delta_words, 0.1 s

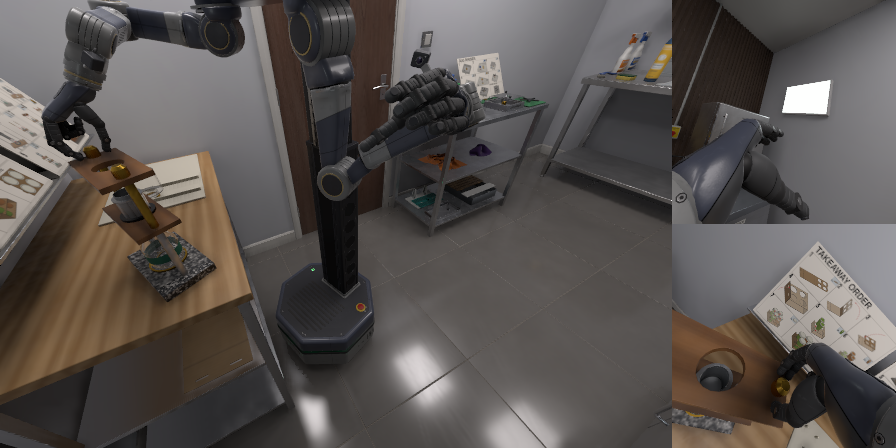R -572 207 567, 0 100 0, -75 0 -66, 37, tips 12 20 124, 24 72 125, 6 73 125, -10 40 66, -22 39 60. L 48 105 317, -85 26 -45, -18 67 72, 96, tips 15 12 123, 21 -106 124, 4 -106 125, -13 -107 122, -28 -104 102. Base. Camera 1385, -3 62 78, 100 5 0

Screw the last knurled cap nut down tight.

R down 3 cw 16 open 1t504500500i500501500m500501500r500500500l500500500 L near 1 tipaway 0 B500500500
